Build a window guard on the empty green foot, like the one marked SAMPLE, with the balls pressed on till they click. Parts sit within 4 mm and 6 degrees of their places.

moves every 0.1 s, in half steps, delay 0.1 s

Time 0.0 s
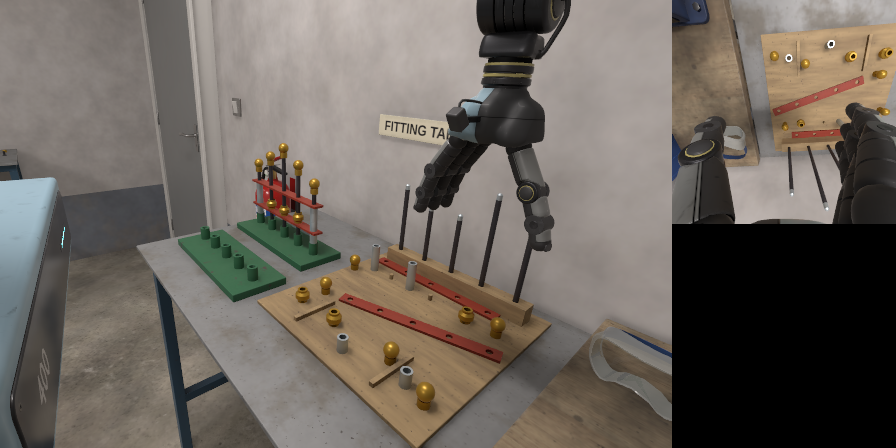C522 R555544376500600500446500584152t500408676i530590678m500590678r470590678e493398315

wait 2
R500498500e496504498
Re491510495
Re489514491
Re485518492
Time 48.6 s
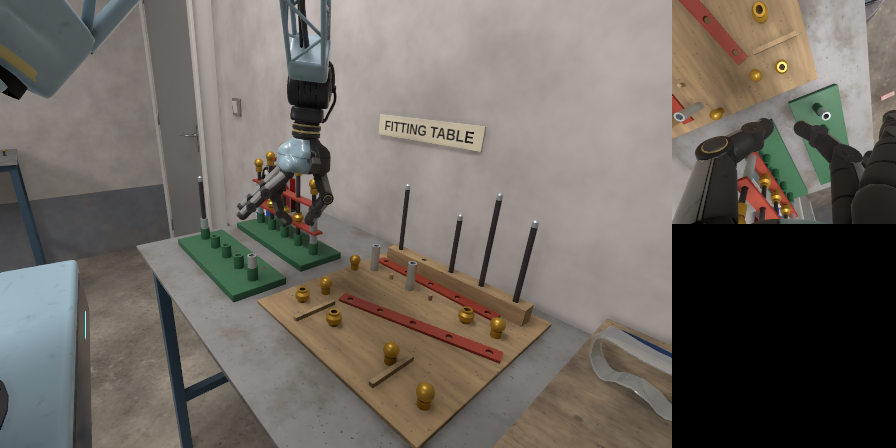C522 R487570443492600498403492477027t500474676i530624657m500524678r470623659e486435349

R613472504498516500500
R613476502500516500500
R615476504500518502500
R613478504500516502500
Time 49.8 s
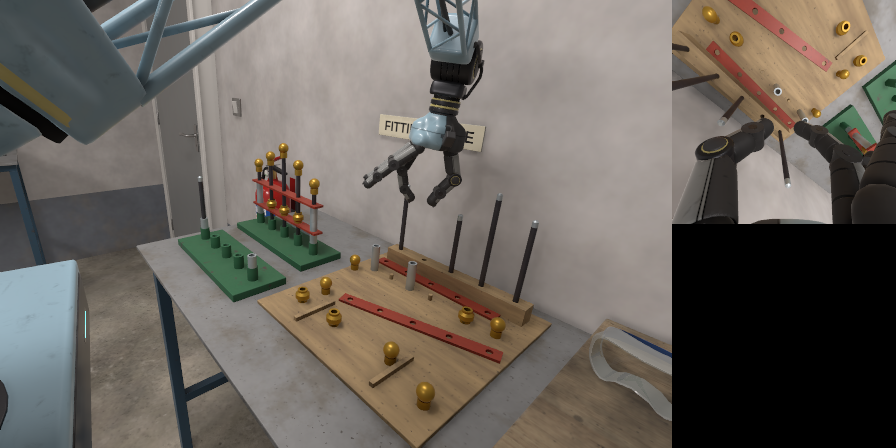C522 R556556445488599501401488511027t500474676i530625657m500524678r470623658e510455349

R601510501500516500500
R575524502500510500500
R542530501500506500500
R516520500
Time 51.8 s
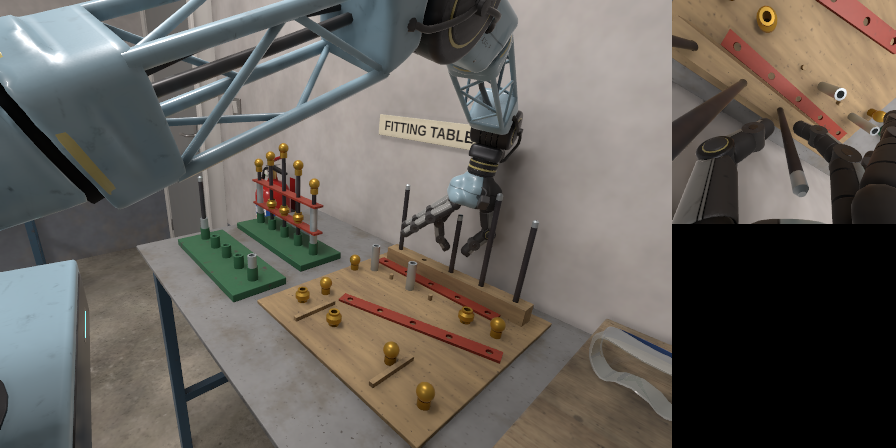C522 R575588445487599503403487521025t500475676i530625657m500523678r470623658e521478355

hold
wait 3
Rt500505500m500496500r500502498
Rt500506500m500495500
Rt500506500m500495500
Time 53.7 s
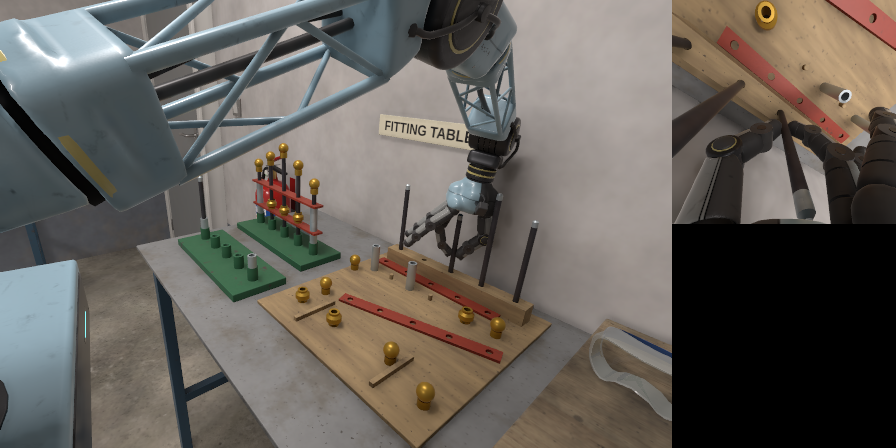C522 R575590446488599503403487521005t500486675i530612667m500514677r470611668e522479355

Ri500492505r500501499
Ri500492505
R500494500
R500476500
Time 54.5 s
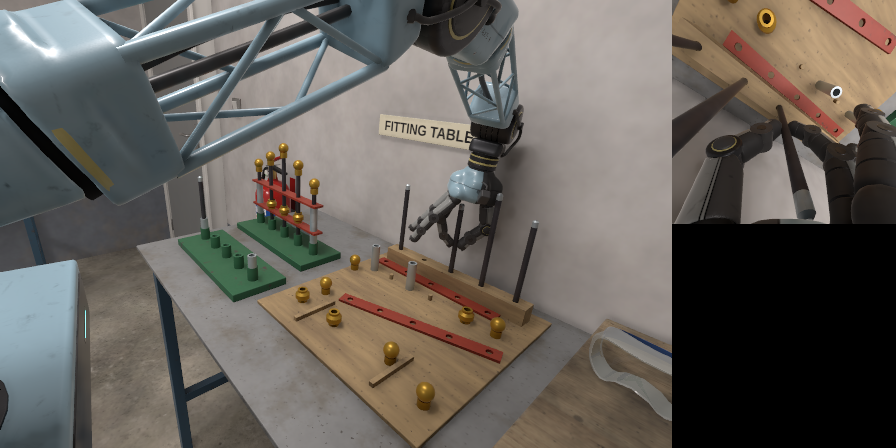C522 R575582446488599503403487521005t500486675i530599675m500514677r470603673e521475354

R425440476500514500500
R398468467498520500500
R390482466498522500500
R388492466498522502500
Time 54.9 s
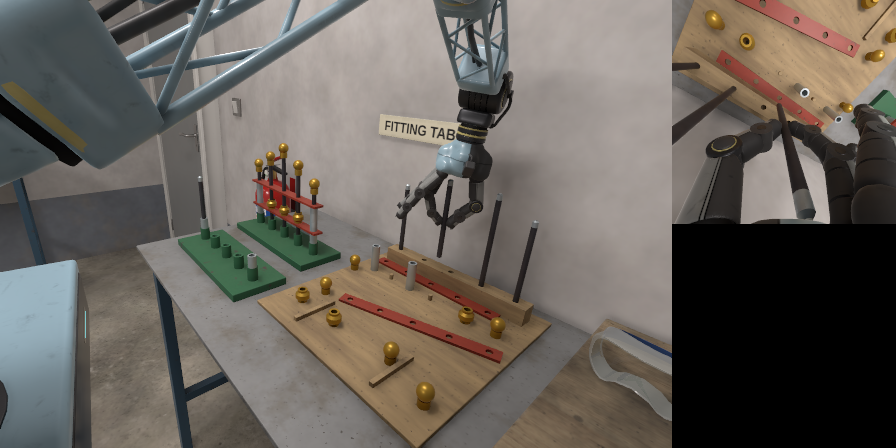C522 R563569442489599505405488529005t500486675i530599675m500514677r470603673e513457348

R388494466500520502500
R388494468500520502500
R386496472500522502500
R387496480498522502500
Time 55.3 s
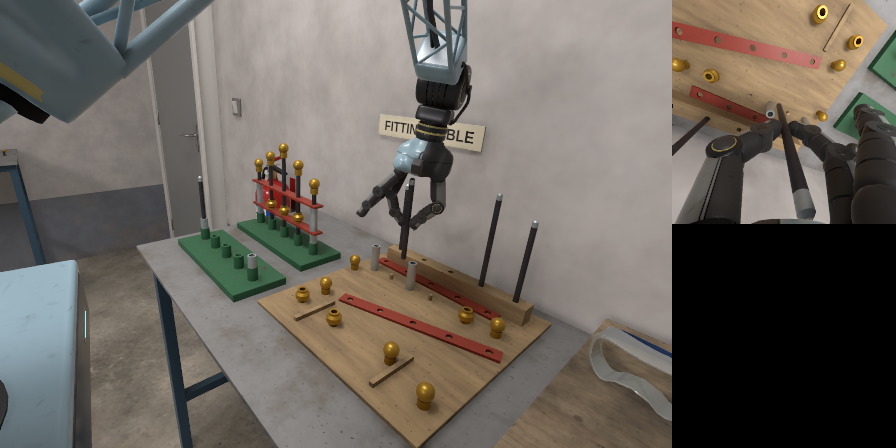C522 R540568435489599506411488543005t500486675i530599675m500514677r470603673e502441342

R384496486498522502500
R385496494498522500500
R383496500500522500500e430462506
R384494508500522502500e433468509
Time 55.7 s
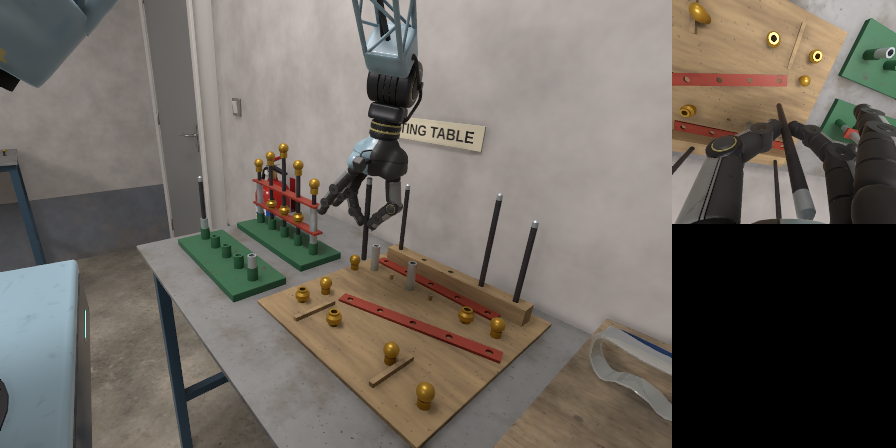C522 R514567432491599508420488559005t500486675i530599675m500514677r470603673e485429340

R385496514500520502500
R386496522500520502500
R388496526500520500500
R389496530500522500500
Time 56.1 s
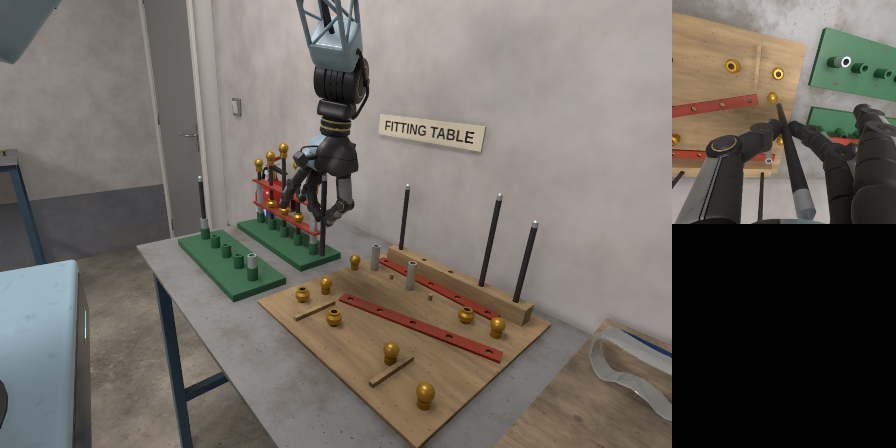C522 R493567435491599509428487569005t500486675i530599675m500514677r470603673e476425342

R389498530500522502500
R393502530500520502500
R401506529500518502500
R422510522500514500500
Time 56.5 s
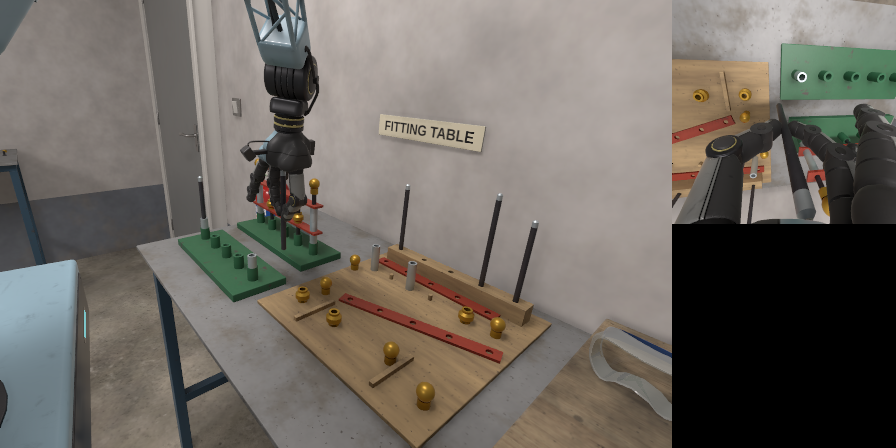C522 R471567441492599511440487579005t500486675i530599675m500514677r470603673e464423346

R447512514500510500500
R477508507
hold
hold
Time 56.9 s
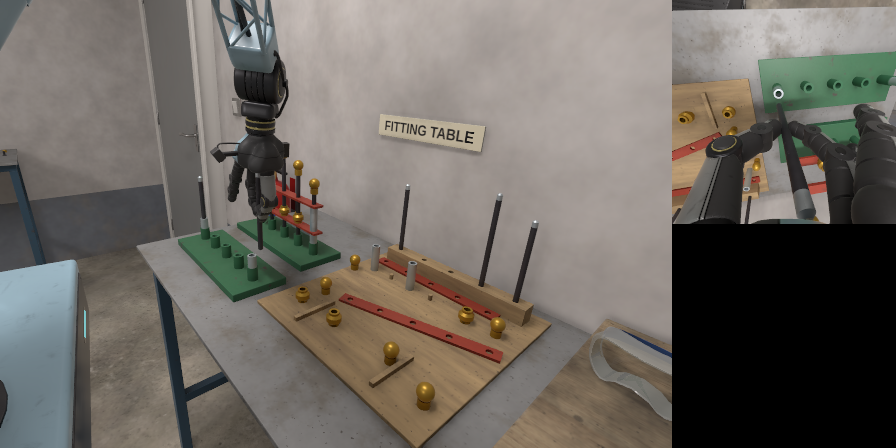C522 R459569445494599511446487583005t500486675i530599675m500514677r470603673e458424350

hold
hold
R491500491
R480504484
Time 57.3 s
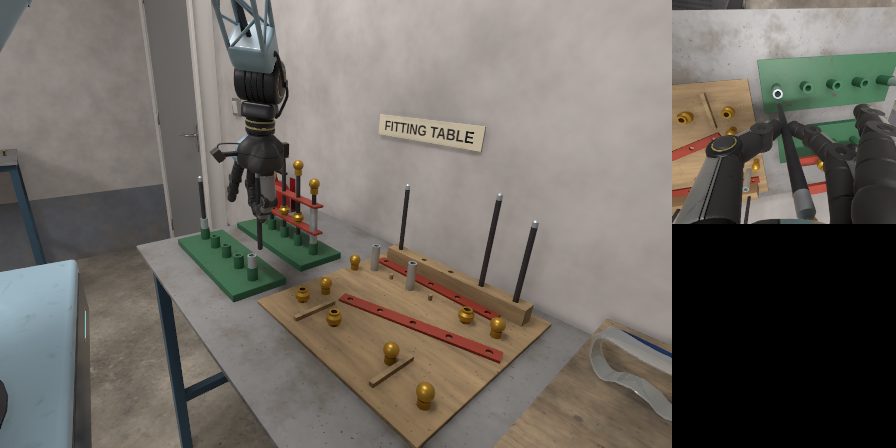C522 R459569445493599511446487583005t500486675i530599675m500514677r470603673e458424350

R476508480
R482510486
R491508491
hold
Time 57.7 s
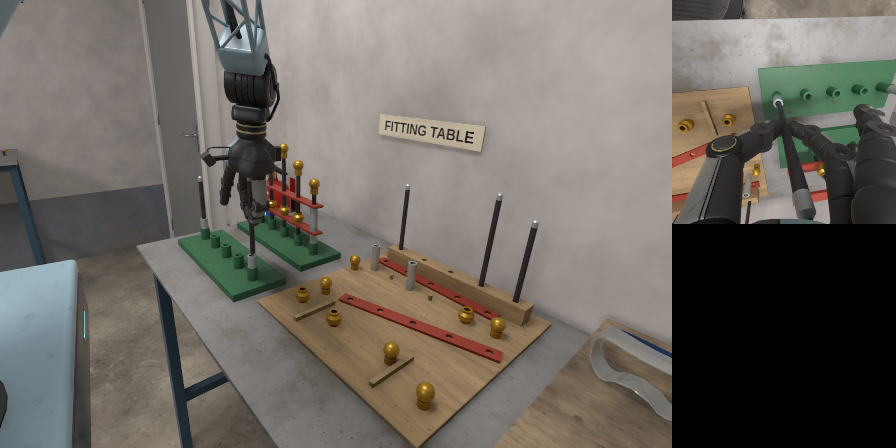C522 R455571441493599511446487583005t500486675i530599675m500514677r470603673e456423350

hold
hold
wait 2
R502502500
R502506500
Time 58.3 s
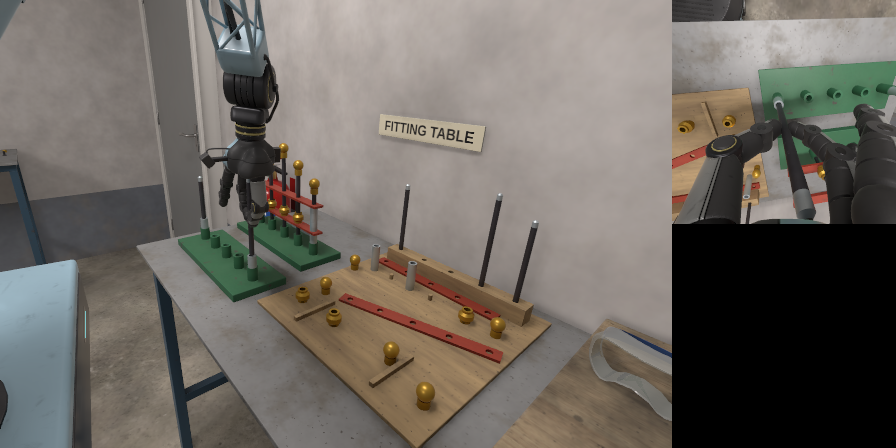C522 R455571441493599511446487583005t500486675i530599675m500514677r470603673e456423350

R502510500
R500510500
hold
hold
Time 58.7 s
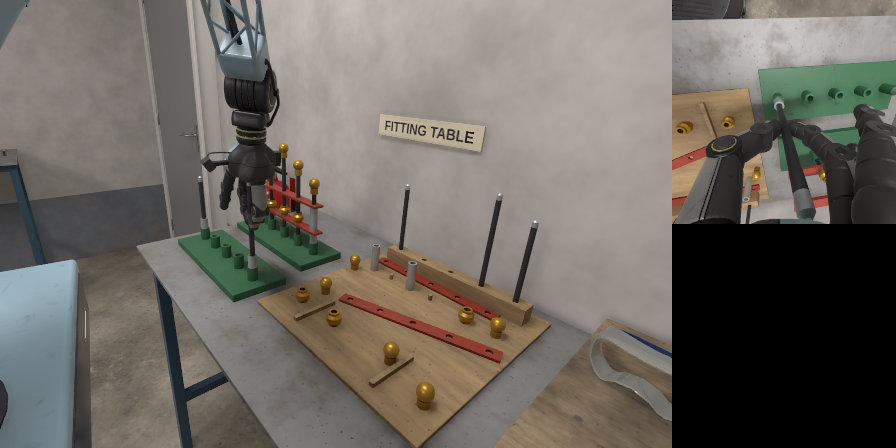C522 R455574441493599511446487583005t500486675i530599675m500514677r470603673e456424351

hold
R500512500
R500526500
R500534500
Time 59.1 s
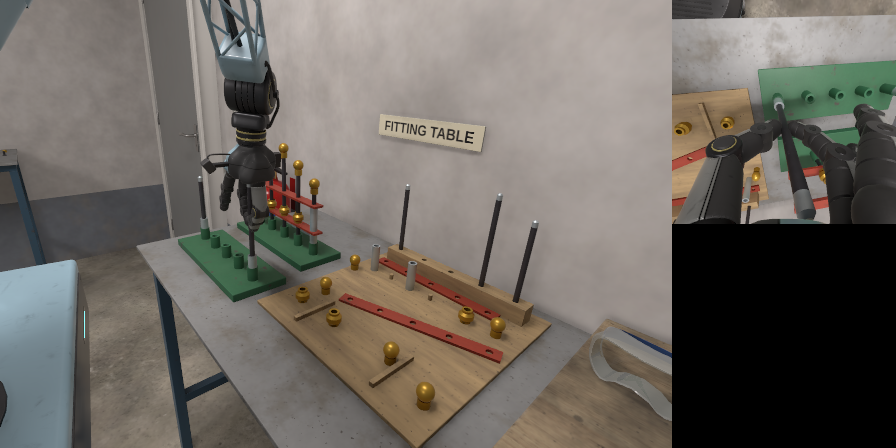C522 R455576441493599511446487583005t500486675i530599675m500514677r470603673e457425352

R498528500
R498526500
R500526500
R502530500
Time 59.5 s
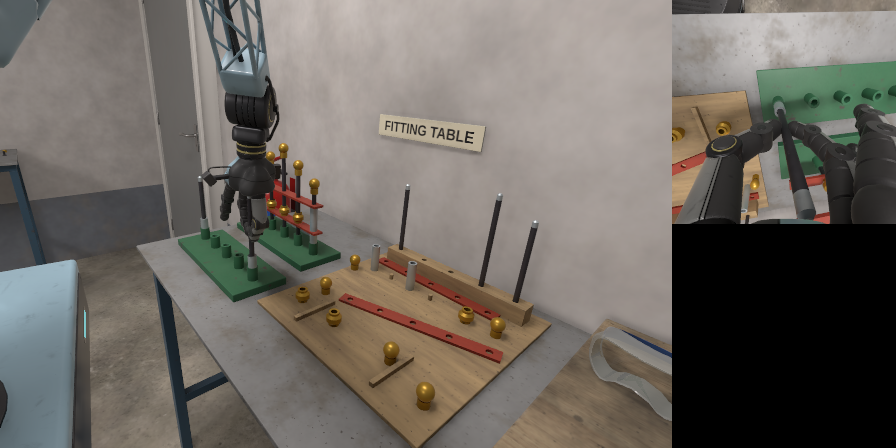C522 R455581441493599511446487583005t500486675i530599675m500514677r470603673e457427355

R502530500
R500526498
R500520498
R500512498
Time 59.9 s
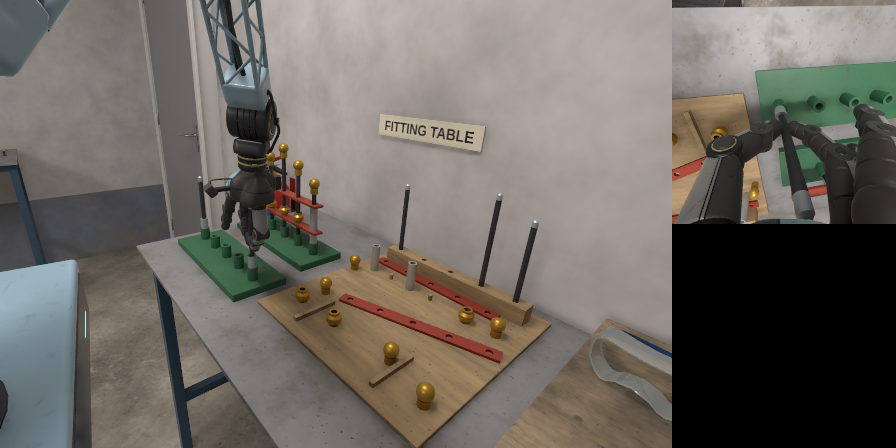C522 R455587441493599511446487583005t500486675i530599675m500514677r470603673e458430359

hold
hold
Rt500519491m500469483r500504498
Rt500506498m500488496r500501499
Rt500499500m500500501r500499500
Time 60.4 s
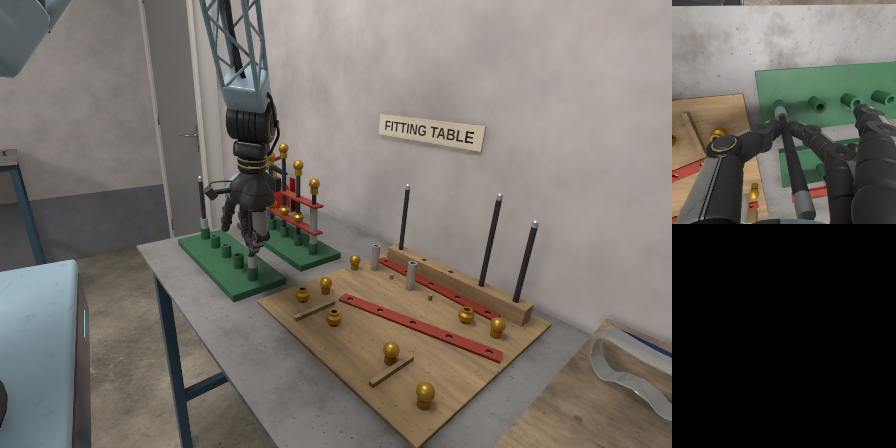C522 R455588441493599511446487583005t500486675i530599675m500514677r470605672e459431359

Rm500501500
Rt500499500
Rm500500499r500501500
R500500500t500496500i500503498m500502500r500504498
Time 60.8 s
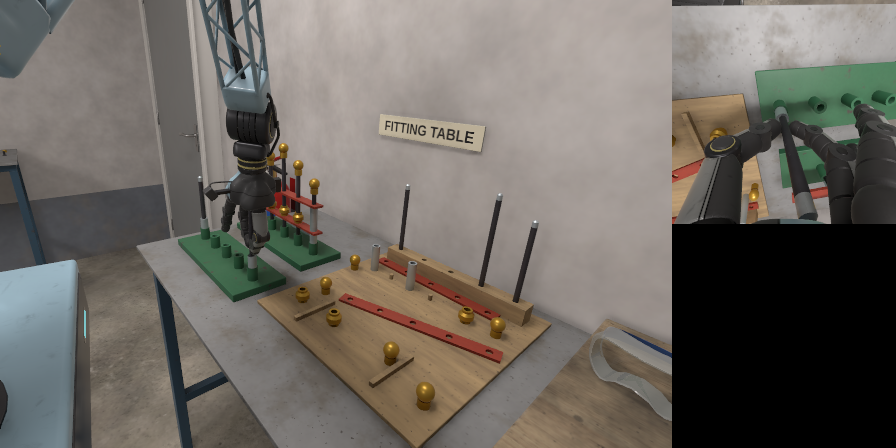C522 R455588441493599511446487583010t500484675i530599675m500517678r470603673e459431359

Rt500491500i500511494m500506500r500508495
Rt500491500i500515491m500507500r500513491
Rt500494500i500517488m500504500r500510493
Rr500513490
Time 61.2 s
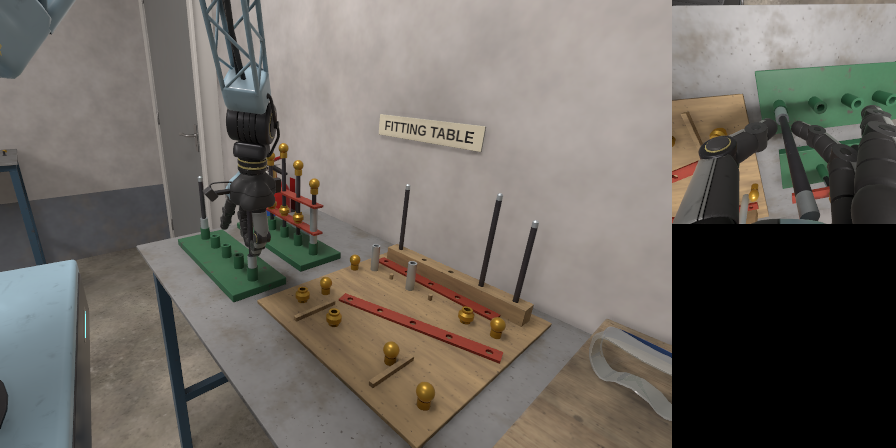C522 R455588441493599511446487583021t500477675i530610669m500522678r470610669e459431360

Ri500509493
Ri500505496r500508493
Ri500505495
Rr500504496
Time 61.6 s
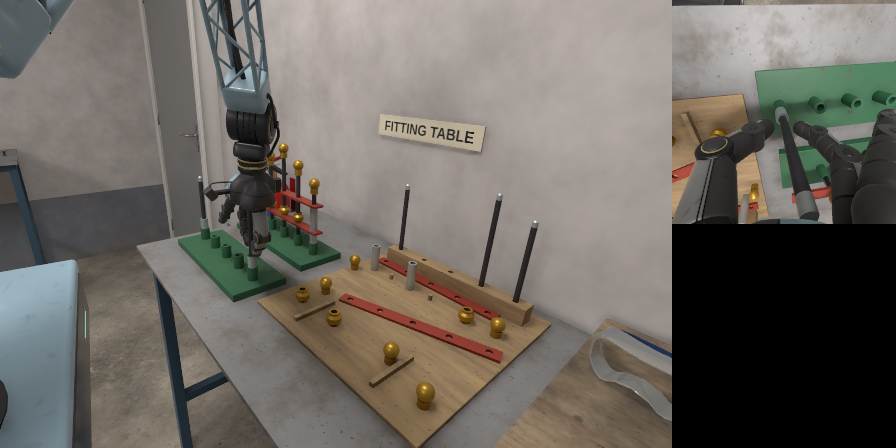C522 R455588441493599511446487583025t500475675i530621660m500523678r470621661e459431359

Ri500503497
Ri500505496r500504496
hold
R500490500
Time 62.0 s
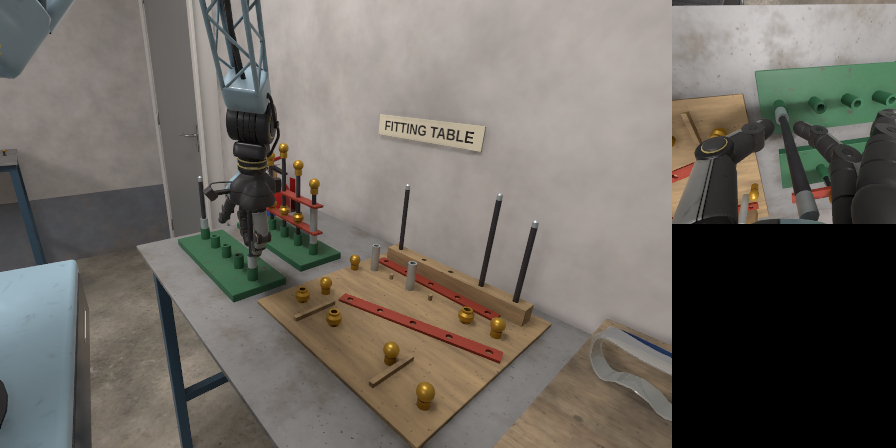C522 R455588441493599511446487583025t500475675i530622660m500523678r470621660e459431359

R500472500i500501499
R500446500
R502422498
R504404498500502500500
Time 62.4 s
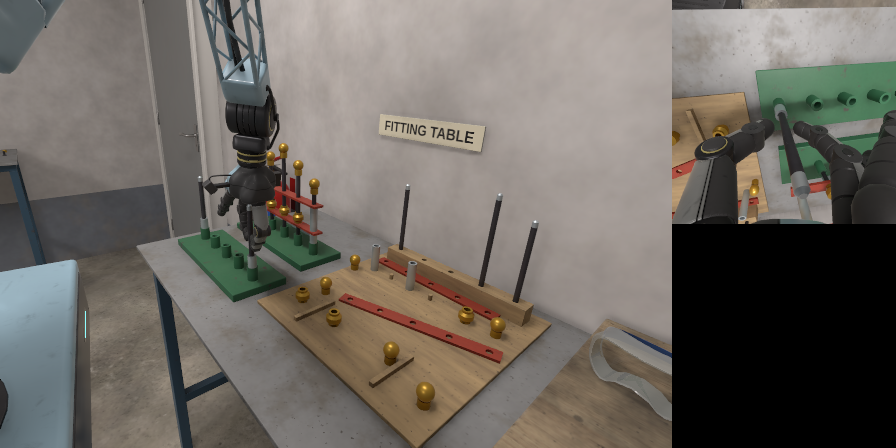C522 R455583441493599511446487583025t500475675i530625657m500523678r470621660e458428356

R506398497
R519406492498508500500
R542426481498516500500
R554452478498520500500e492478463
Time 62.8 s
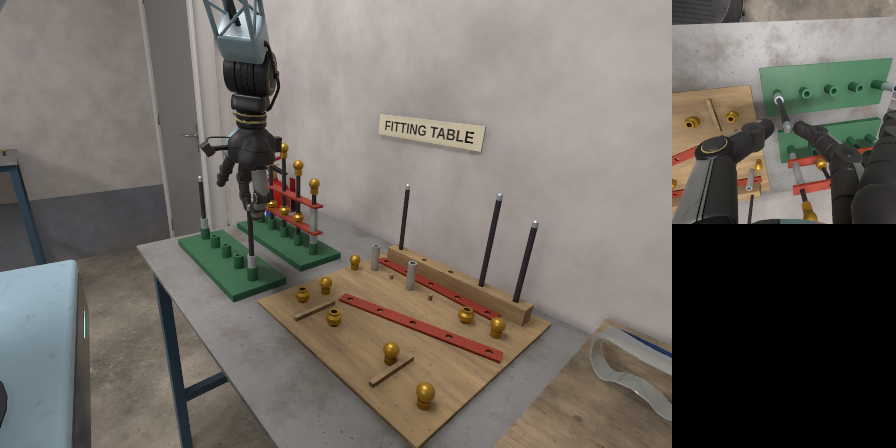C522 R457563441494599512448487584025t500475675i530625657m500523678r470622660e455420345

R550474479498518500500
R529490489498510500500
R513498495
R504500498
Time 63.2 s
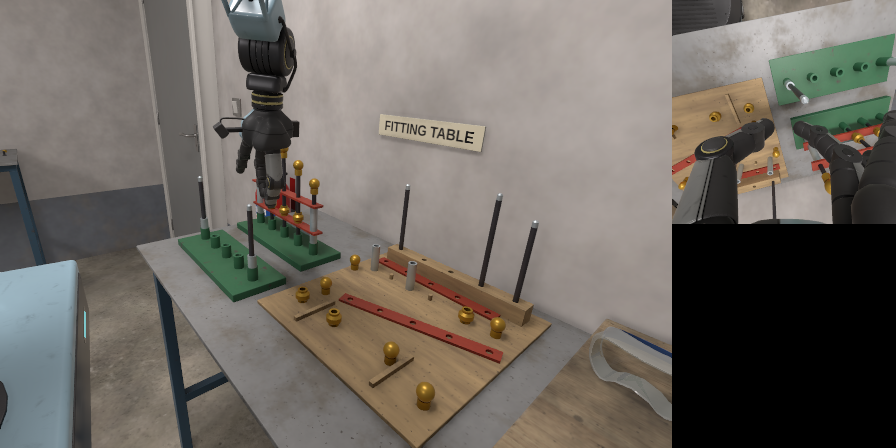C522 R466557437495599511458488590025t500475675i530625657m500523678r470622660e455417339

hold
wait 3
R500500500
hold
hold
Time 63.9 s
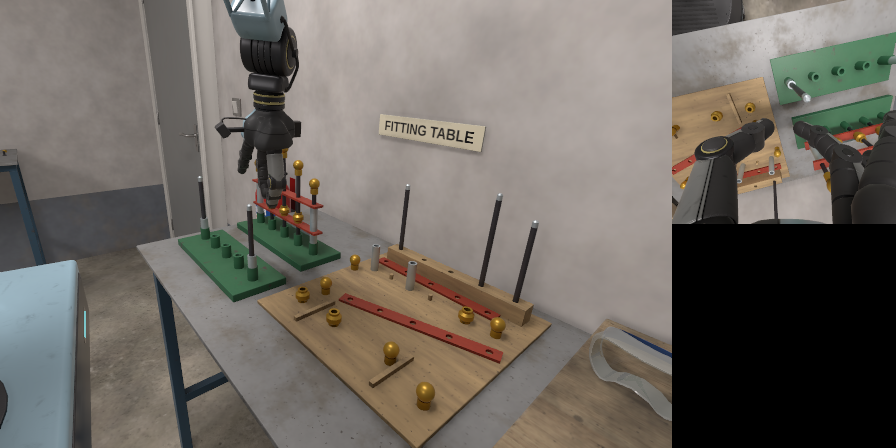C522 R466557437495599511458488590025t500475675i530625657m500523678r470622660e455417339

R500500500t500497502m500503502
Rt500481506m500519505
Rt500457506m500543505
Rt500442500m500557499
Rt500454496m500547495r500503497
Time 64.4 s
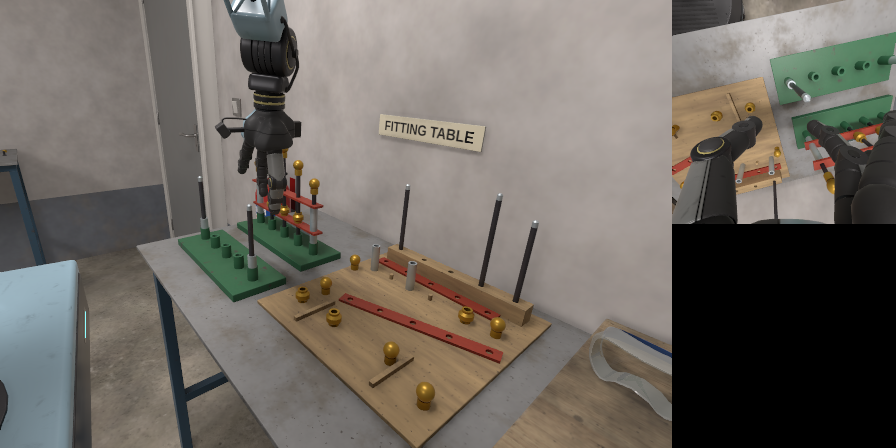C522 R466557437495599511458488590102t500438683i530625657m500564684r470622660e455417339

Rm500527494
Rt500485495
hold
Rr500503497
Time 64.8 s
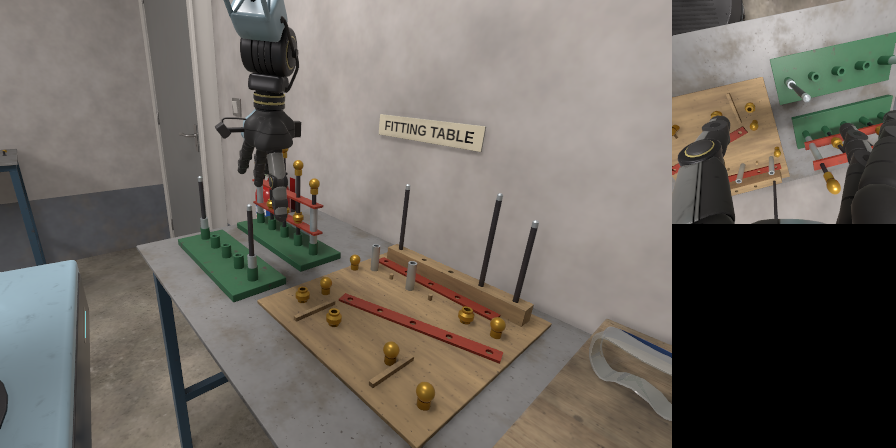C522 R466557437495599511458488590152t500411677i530625657m500590678r470621661e455417339

R510500495500504500500t500501499m500497500r500504496
R527496489500510500500t500506500m500493500
R550500479500520500500t500509500m500491500
R573510468500528500500t500510499m500490499
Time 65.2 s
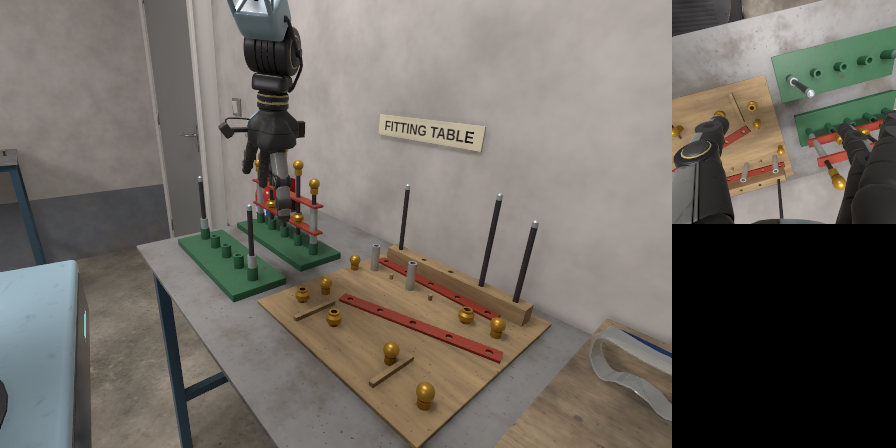C522 R469556436495599511462488592148t500413677i530625657m500585679r470620661e455417339

R590520462498532500500t500509499m500490499
R596524461498534498500t500507499m500490499
R598528459498536498500t500506500m500490500
R594530460500536500500t500506500m500490500
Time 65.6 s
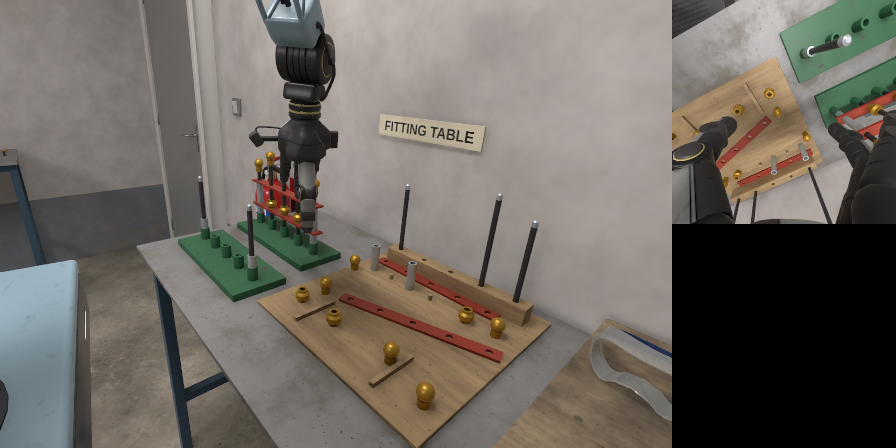C522 R490561427499599511487489599122t500425676i530625657m500570678r470620661e460417337

R596532459500536500500t500507500m500489501
R598532459498536498500t500508499m500489500
R596534459498534498500t500508499m500489500
R594538462498534500500t500508500m500489500
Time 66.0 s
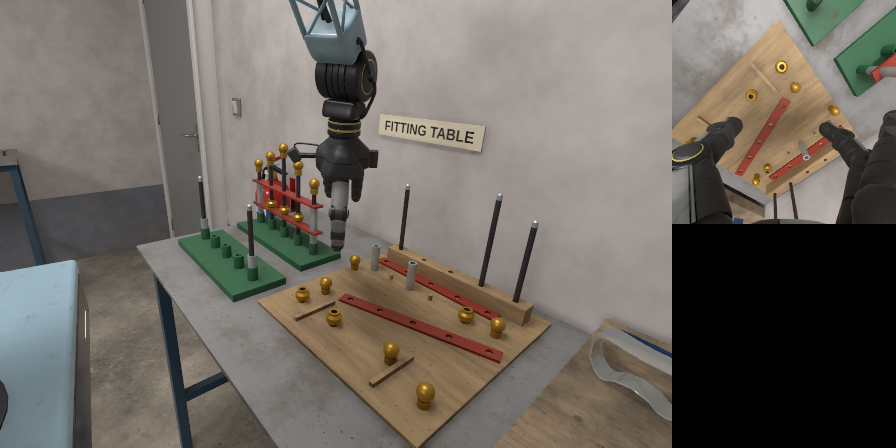C522 R509568419501599510512490599100t500433676i530625657m500556678r470620661e467420339

R594542462500534500500t500508500m500489498
R590548462500534498500t500509500m500489492
R587554465500532498500t500510500m500489488
R579562467498530500500t500510500m500490485
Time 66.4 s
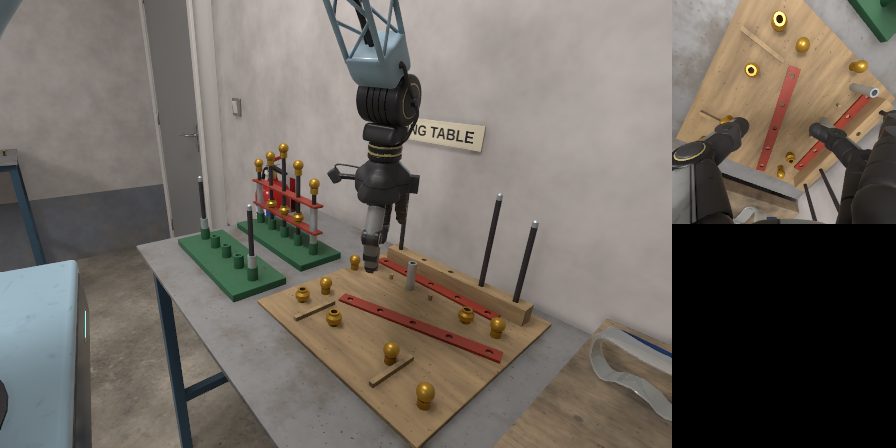C522 R526576412503600509533490594078t500441676i530625657m500543673r470620661e473424341

R575572470498526500500t500509499m500490490
R565580473500524498500t500509495m500496495
R552586476500520498500t500510489m500497498
R538590484500514498500t500511485
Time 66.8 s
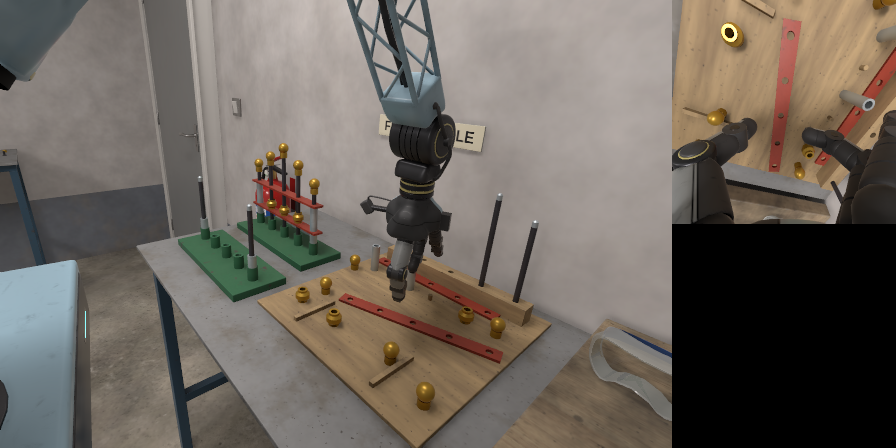C522 R541593406504600507551492586054t500455671i530625657m500532660r470620661e486435348

R523582491500508500500t500510487
R512562495t500508495m500497499
R504536498t500504503i500496503m500488496r500502498
R498516498502500498500t500496502i500499500m500500501r500505496
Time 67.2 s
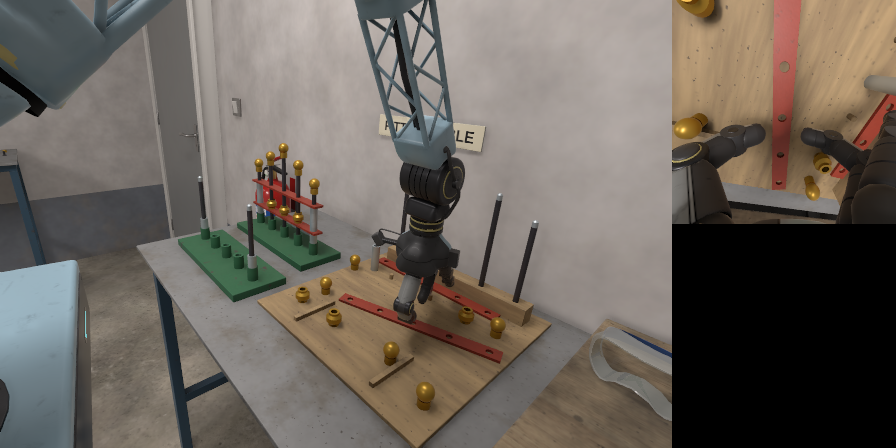C522 R545607404504600507554492584038t500466660i530624658m500528658r470619662e493443353

Rt500499498i500501499
Rt500501496m500506502
Rr500504496
Rt500502499
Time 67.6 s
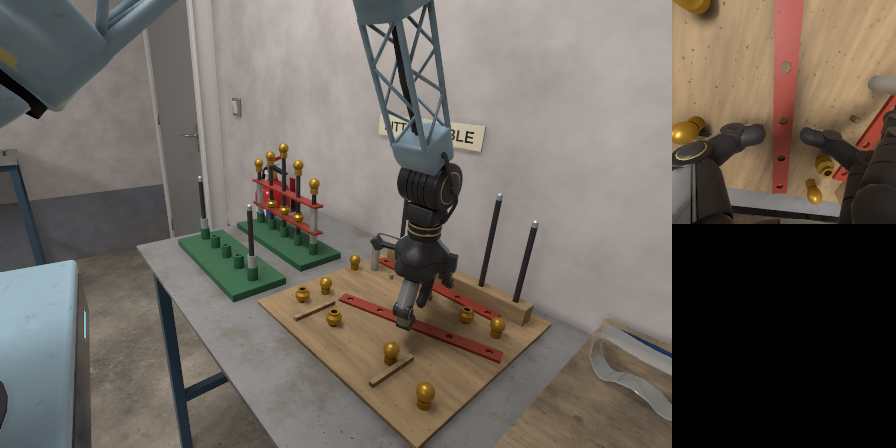C522 R545607404505600507554491584042t500466658i530625657m500531660r470622659e493443353

hold
Rr500504496
Rr500503497
R500502500
R500510500
R498520502
R498526502r500503497
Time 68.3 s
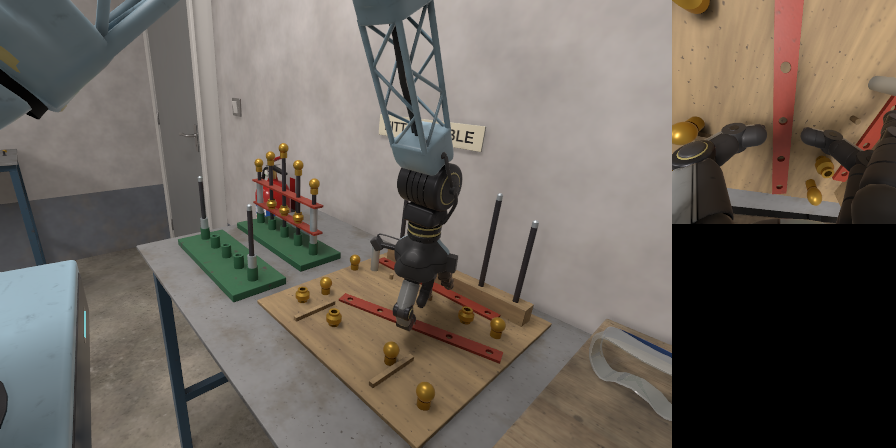C522 R545608404505600507554491584041t500467658i530625657m500531660r470621661e493444354

R498526500
R500524498
R500520498r500503497
R500514500
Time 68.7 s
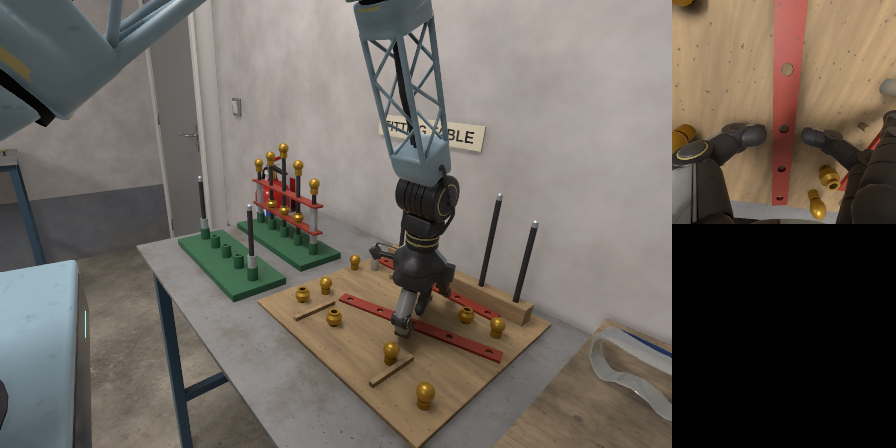C522 R544613404505600507554491584041t500467658i530625657m500531660r470620661e495447356

Rr500503497
R500506502500500500500r500503497
Rr500503497
Rr500503497
